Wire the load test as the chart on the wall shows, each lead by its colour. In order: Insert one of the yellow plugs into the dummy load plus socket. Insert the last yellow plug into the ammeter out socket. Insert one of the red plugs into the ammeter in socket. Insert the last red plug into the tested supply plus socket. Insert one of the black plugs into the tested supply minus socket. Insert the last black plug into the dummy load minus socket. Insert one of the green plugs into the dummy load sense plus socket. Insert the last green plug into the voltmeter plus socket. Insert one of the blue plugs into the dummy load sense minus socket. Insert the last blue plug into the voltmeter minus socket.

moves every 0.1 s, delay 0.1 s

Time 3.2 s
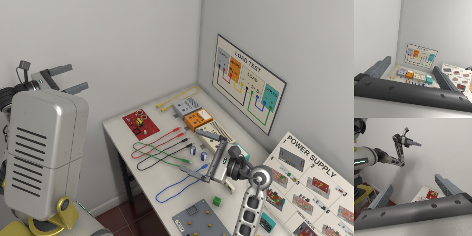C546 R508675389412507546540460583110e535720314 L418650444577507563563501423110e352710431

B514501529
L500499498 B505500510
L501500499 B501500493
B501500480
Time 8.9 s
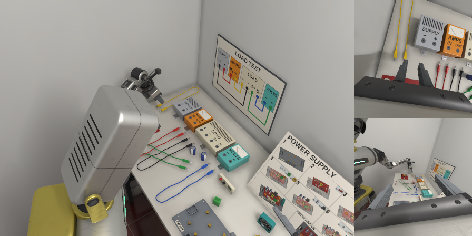C546 R547675330464507593584460536110e519720256 L480756526538590521556496417027e420726457

L501520509499496506500
L502509503
L502502501500499501500
hold
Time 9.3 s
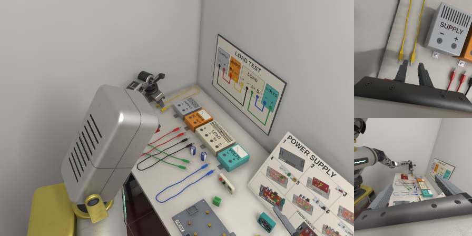C546 R547675330464507593584460536110e519720256 L479766531528594521561500420027e425724459

hold
hold
hold
L502505501
L503512502
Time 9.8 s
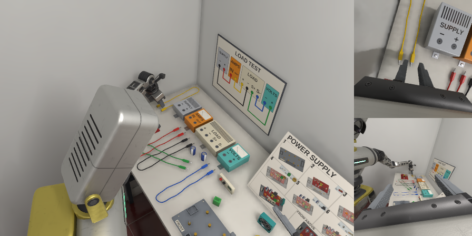C546 R547675330464507593584460536110e519720256 L480766531527594521561500421027e425723460

L505521504500499500500
L506525505
L506521504500499500500
L504514503
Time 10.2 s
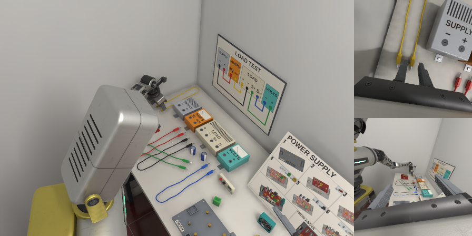C546 R547675330464507593584460536110e519720256 L482774533527594521562500421027e429724460

L502507501
hold
hold
L500500500500500500473
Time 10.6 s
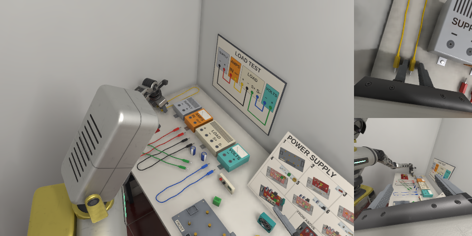C546 R547675330464507593584460536110e519720256 L483778533527594521562500422027e431725460

hold
hold
hold
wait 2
L500496499
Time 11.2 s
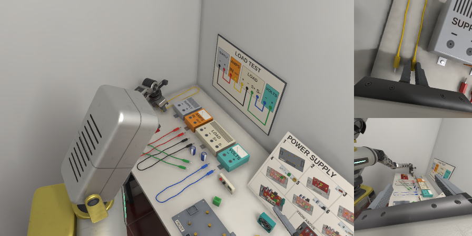C546 R547675330464507593584460536110e519720256 L483778533527594521562500422012e431725460

L501492497500499500500
L504488491500493500500
L506488483500486500500e491511492
L507491477500478500500e493516488
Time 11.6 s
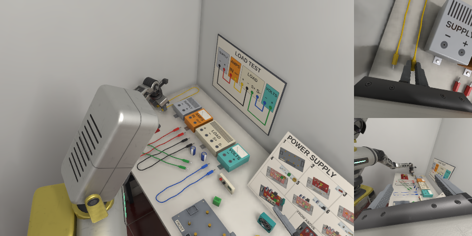C546 R547675330464507593584460536110e519720256 L484774530525594523567500426012e429725459

L508493476500472500500e498516488
L509496475500470500500e502514489
L509499474500469500500e500506495
L509503474500469500500e498497502
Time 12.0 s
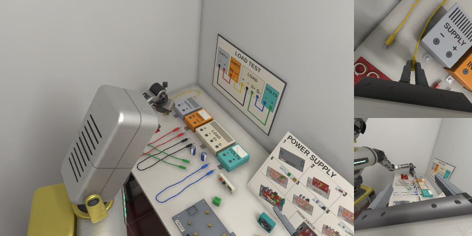C546 R547675330464507593584460536110e519720256 L488772520514594532591500459012e427732454

L508505475499469500500e499492507
L507509477499472499500e503492507
L507512481500477499500e505494505
L504512488500486500500e504496504
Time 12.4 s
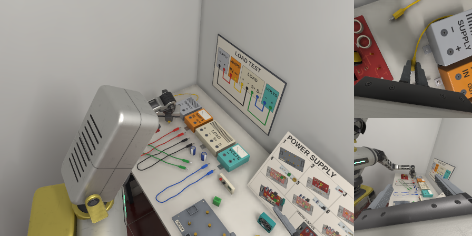C546 R547675330464507593584460536110e519720256 L491775509500594535600500501012e427730456

L502509495500494500514e501497503
L500505498
hold
hold
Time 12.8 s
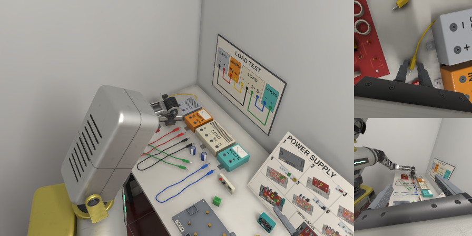C546 R547675330464507593584460536110e519720256 L492778507496594535599500510026e428729457

hold
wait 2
L500499500
L500494499
L501487498498500500500
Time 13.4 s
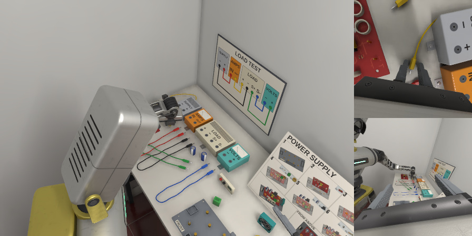C546 R547675330464507593584460536110e519720256 L492778507496594535600500510026e428729457

L501476497491501499500
L500469498483502499500
L499475504478503499500
L500486511475503498500
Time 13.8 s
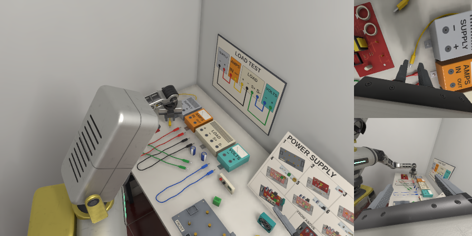C546 R547675330464507593584460536110e519720256 L492767506498598518600501508026e430725460

L500492514474503498500
L499499509477502498500
L499506502481502499500
L500508499488501500500
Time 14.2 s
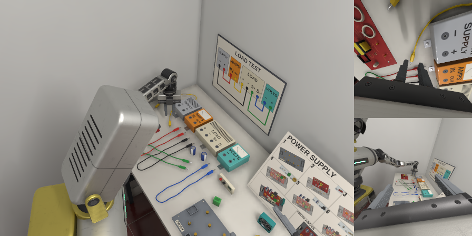C546 R547675330464507593584460536110e519720256 L491765510501598482600500504026e443716465

L500503500496500500500
hold
hold
L500506499501500500500
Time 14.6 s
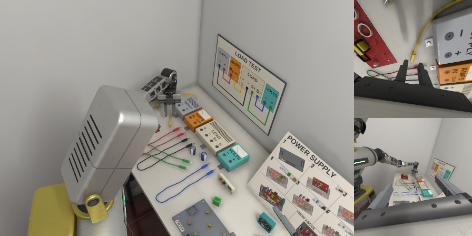C546 R547675330464507593584460536110e519720256 L491766510501597475600500503026e449714465

L499513498
L499522496
L500526495501500500500
L500523495
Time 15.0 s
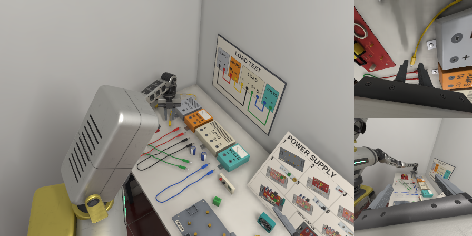C546 R547675330464507593584460536110e519720256 L491773509501597476600500503026e448717464

L500515496
L500507498
hold
L500500500500500500474
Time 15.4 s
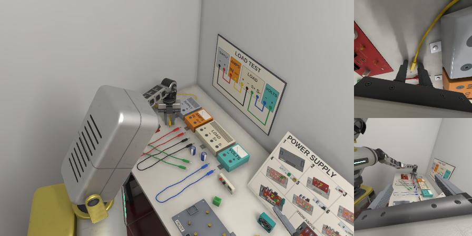C546 R547675330464507593584460536110e519720256 L491779507501597476600500503026e447719463

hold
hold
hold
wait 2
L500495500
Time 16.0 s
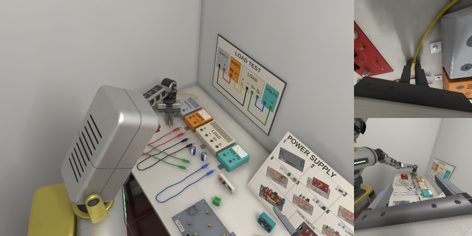C546 R547675330464507593584460536110e519720256 L491779507501597476600500503012e447719463

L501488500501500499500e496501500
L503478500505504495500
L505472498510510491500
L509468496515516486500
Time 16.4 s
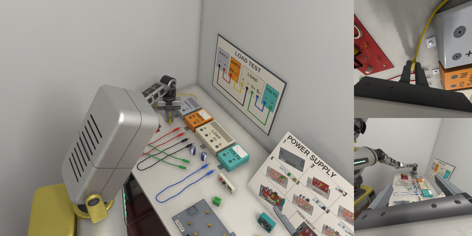C546 R547675330464507593584460536110e519720256 L492772507505598482600495498013e444720463

L513468494519519482500e460509493
L518469491521521479500e466516487
L522472490522522479500
L525475489522522479500
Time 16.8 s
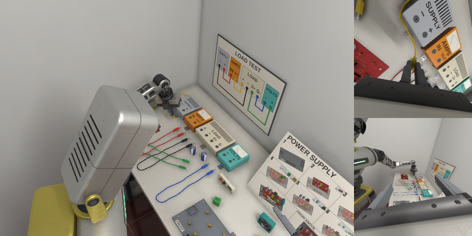C546 R547675330464507593584460536110e519720256 L498758504530595505590474465010e427724460

L528478487522522479500
L530482486522522478500
L532486486522522478500
L533490485522522479500
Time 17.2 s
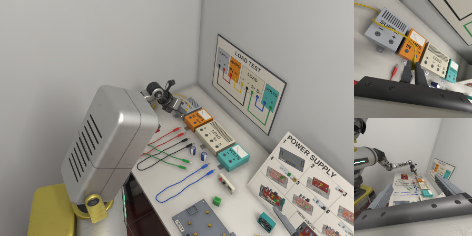C546 R547675330464507593584460536110e519720256 L511750498562576519562467429010e420732452

L533495484522522479500
L533502484523522478500
L531508485522522478500
L524515488520519481500
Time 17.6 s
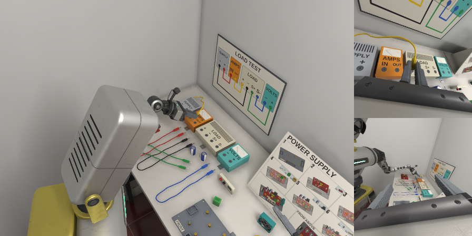C546 R547675330464507593584460536110e519720256 L525749492588545515525481405010e419740444

L516521493517516484500
L509521496512511490500
L504515497506505495500e507505495
L501508498
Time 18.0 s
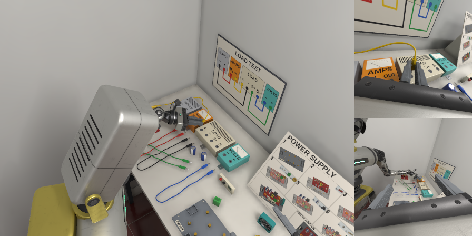C546 R547675330464507593584460536110e519720256 L531757489597525503504498400010e425747438

L499504500501501500500
hold
hold
hold
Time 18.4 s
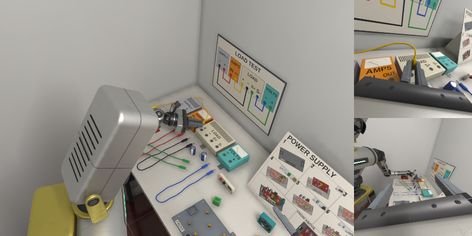C546 R547675330464507593584460536110e519720256 L531758489597524502503500400010e425747437

hold
hold
hold
hold
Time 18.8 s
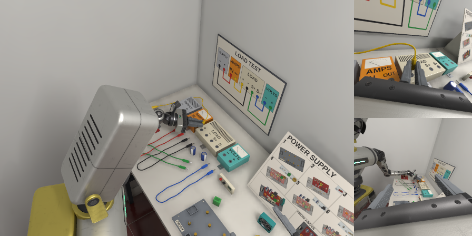C546 R547675330464507593584460536110e519720256 L531758489597524503503500400010e425747438

hold
hold
hold
L500500500500500499500
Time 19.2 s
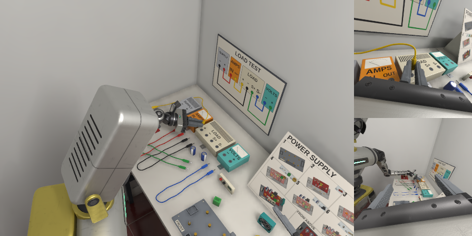C546 R547675330464507593584460536110e519720256 L531758489597524503503500400010e425747438

L500501499500500495500
L500502498501500491500
L500503498501500489500
L499503499500500490500
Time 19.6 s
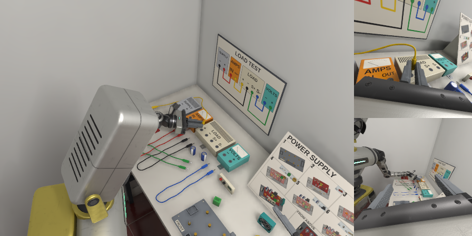C546 R547675330464507593584460536110e519720256 L531759488599515503503500400010e427749434

L499502499500500490500
L500502499501500491500
L500501499
L500501499
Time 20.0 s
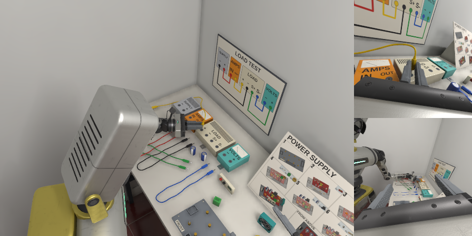C546 R547675330464507593584460536110e519720256 L531760488600502503503500400010e433753429

L500503500500500500500
L500505500
L500505500
L500507500
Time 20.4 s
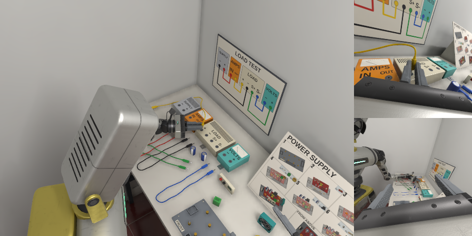C546 R547675330464507593584460536110e519720256 L531761488600501503503500400010e433753428

L500508500
L500501500500500501500
hold
hold
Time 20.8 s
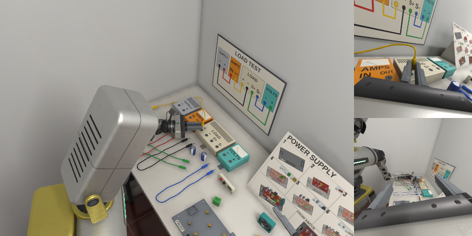C546 R547675330464507593584460536110e519720256 L531761488600501503503501400010e434753428

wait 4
L500502500
L500503500
L500504500
L500504500499500501500
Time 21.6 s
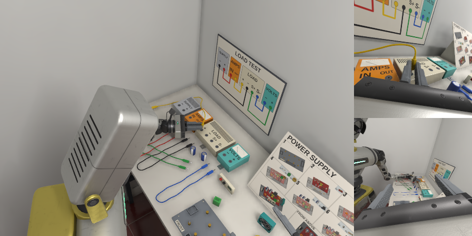C546 R547675330464507593584460536110e519720256 L531761488600500503503501400010e434753428

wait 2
L501505500
hold
L500505499
hold
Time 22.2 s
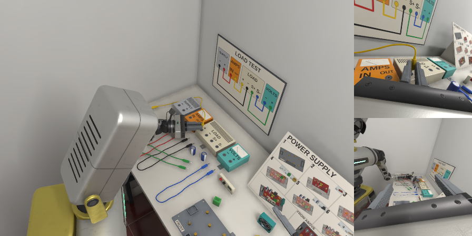C546 R547675330464507593584460536110e519720256 L531761488600500503503500400010e434753428

L499504499
L499505500
hold
L500505501
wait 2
